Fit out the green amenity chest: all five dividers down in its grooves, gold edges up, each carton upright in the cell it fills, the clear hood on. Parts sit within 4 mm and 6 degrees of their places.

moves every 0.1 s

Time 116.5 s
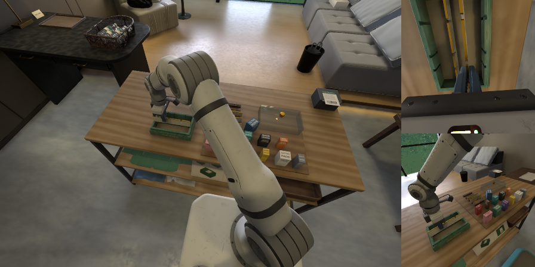C555 R453674395501600499479500402003e496562333

R501505500500500498500
R500504500
R499502500
R499501500
R499502500500500501500
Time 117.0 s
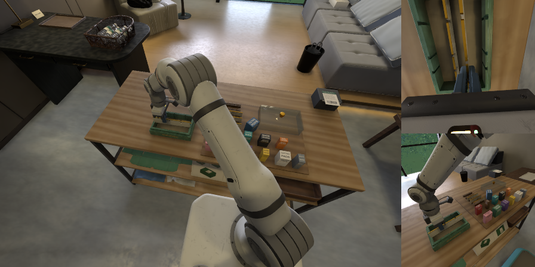C555 R452676395502600499479500402003e495563333

R500503500
R500505500501500502500
R500505500
R500504500
R500505500
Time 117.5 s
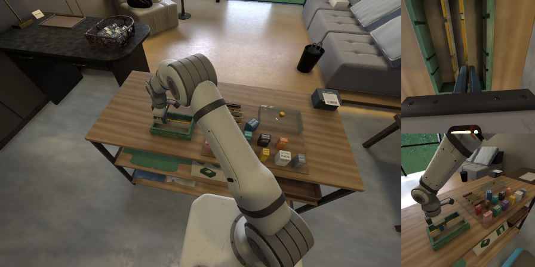C555 R452678395500600500479500402003e495564334

R500506500
R500505499
R500504499
R500504500
R500505500
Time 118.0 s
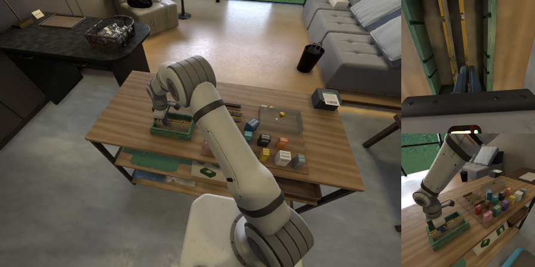C555 R452681395500600500479500402003e495565334

R500505500
R500505500
R500505500
R500505500
R500505500
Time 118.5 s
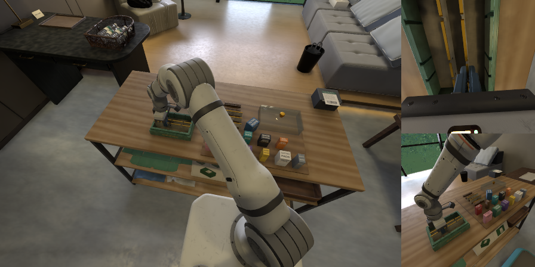C555 R452684395500600500479500402003e494567335

R500504500
R500504500
hold
hold
R500500499
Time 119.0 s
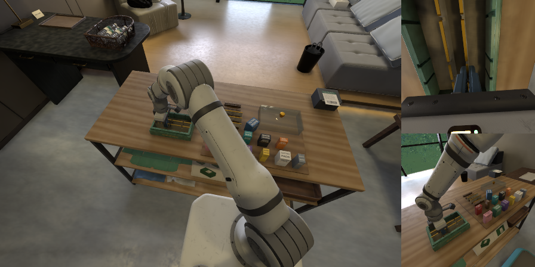C555 R452686395500600500479500402003e494568336

hold
R500500500500500500515
hold
hold
hold
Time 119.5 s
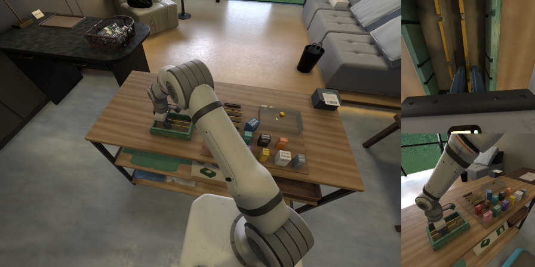C555 R452686395500600500479500402012e494568336

hold
hold
R500498499
R500488500
R501475500
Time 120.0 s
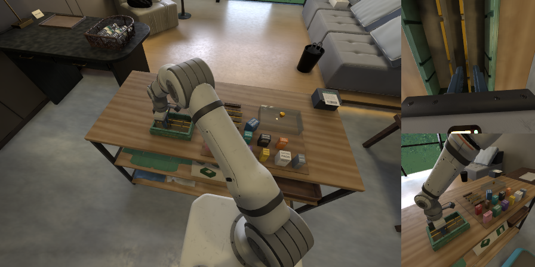C555 R453684395500600500479500402018e494567335

R504461500
R509453500
R524457501
R541468501
R551479502
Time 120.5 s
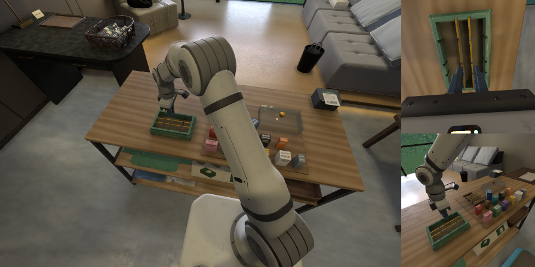C555 R466662396500600500479500402018e503552329

R554487502
R555493501
R555496501
R556499501
R556500501
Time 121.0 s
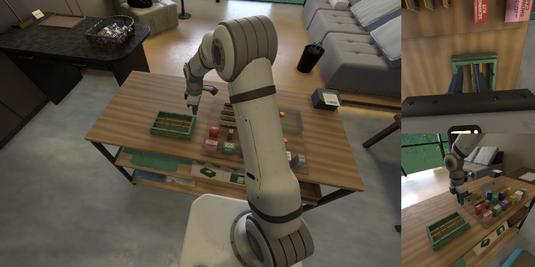C555 R496659397500600500479500402018e519543328

R556500502
R555500502
R555503501
R555507501
R553514501
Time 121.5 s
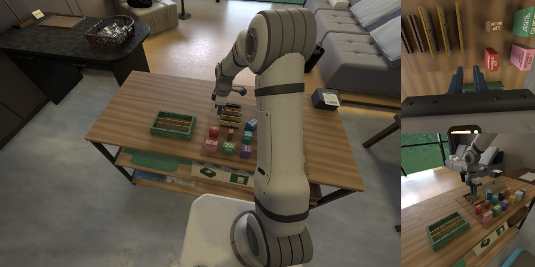C555 R526662398500600500479500402018e534540329

R548520502
R533524501
R517524500
R506515500
hold
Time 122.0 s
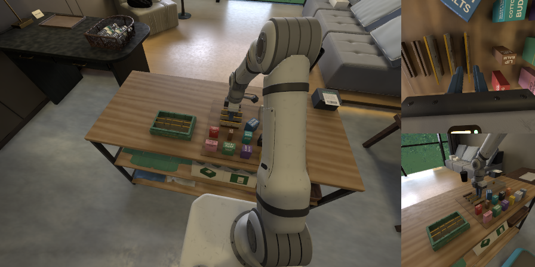C555 R539672398500600500479500402018e542545334

hold
hold
hold
hold
R500508500
R500518500
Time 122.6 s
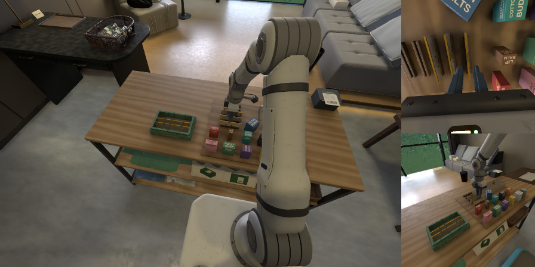C555 R539673398500600500479500402018e542546335

R500525500
R500525500
R500521500
R500516500
R500509500
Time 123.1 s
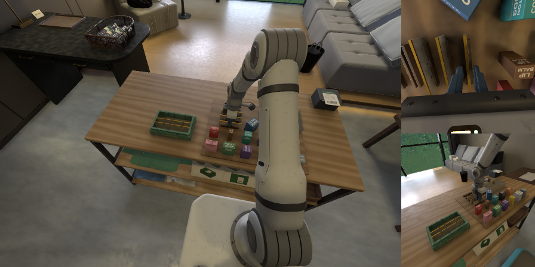C555 R539685398500600500479500402018e541553341

hold
hold
R500500499500500500482
hold
hold
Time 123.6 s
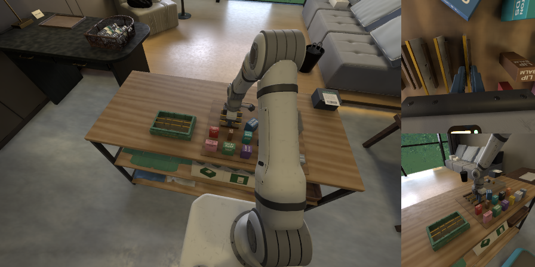C555 R539686398500600500479500402011e541553341

hold
hold
hold
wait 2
R500490500
R499478500500499500500
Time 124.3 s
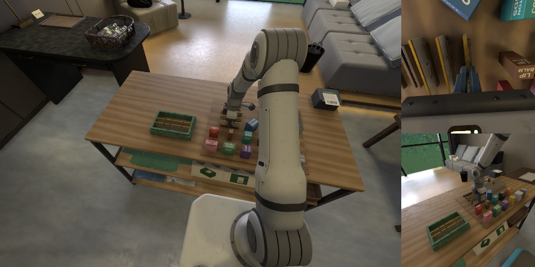C555 R539683398500600500479500402003e541552340

R493465500500496500500
R486458500500493500500
R474459500500487500500
R463466501500481500500
R457476501500478500500
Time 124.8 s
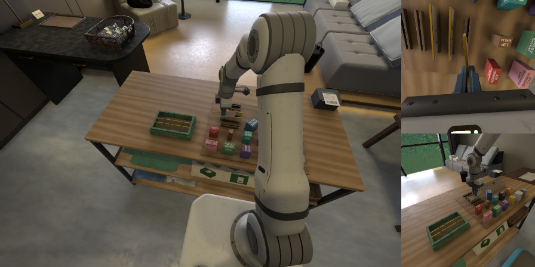C555 R525663399501600500503500400003e536542331

R456483501500478500500
R456489501500477501500
R456493501500477501500
R456496501500477500500
R456497500500477500500
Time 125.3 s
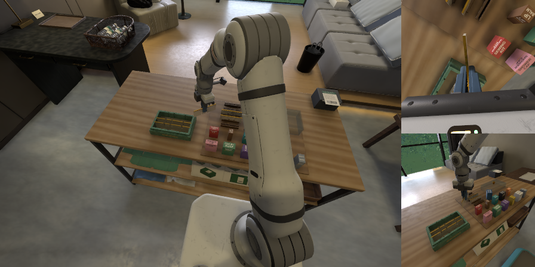C555 R501659399501600500545500411003e524542329

R455498500500478500500
R455499501500478501500
R456500501499477501500
R456500501500477500500
R456500500500477500500
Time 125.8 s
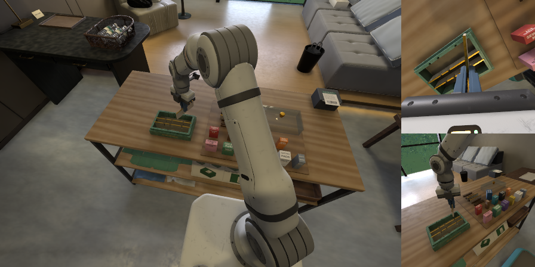C555 R477658399501600500578500438003e512547329

R456502500500477500500
R456504501500478501500
R457508501500478501500
R461518500500480500500
R468528500500483500500
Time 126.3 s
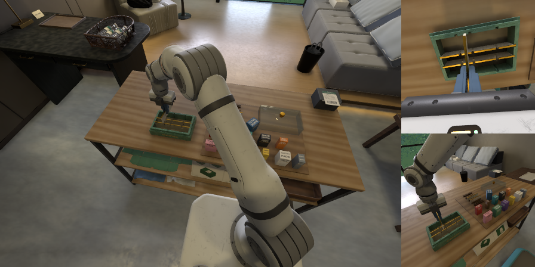C555 R454664399501600500597499474003e500557332

R481531500500490501500
R494526500
R500514500
hold
hold
hold
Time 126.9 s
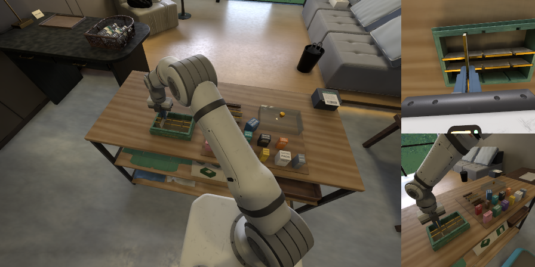C555 R451673399500600500598500479003e495564334

hold
hold
R500501500502500499500
R500503500504500499500
R500505500
R500505500
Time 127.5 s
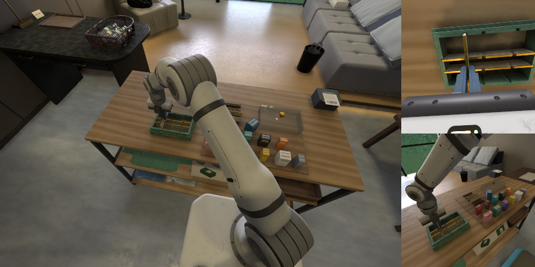C555 R451674399501600503598500479003e495564334

R500503500
R500501498
R500502498
R500504500498500500500
R500505500497500500500
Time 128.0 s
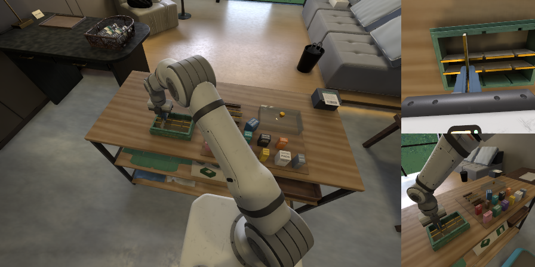C555 R451676399501600502598500479003e495565334

R500505500498500501500
R500505500
R500505500
R500505500
R500505500
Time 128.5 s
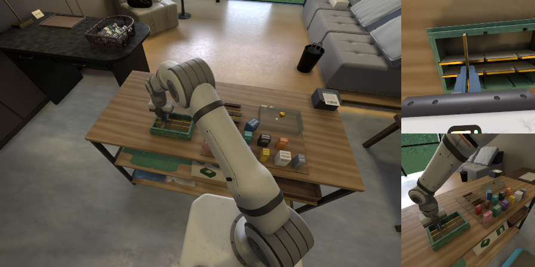C555 R451679399500600500598500479003e494567335

R500505500
R500505500
R500504500
R500504500
R500505500
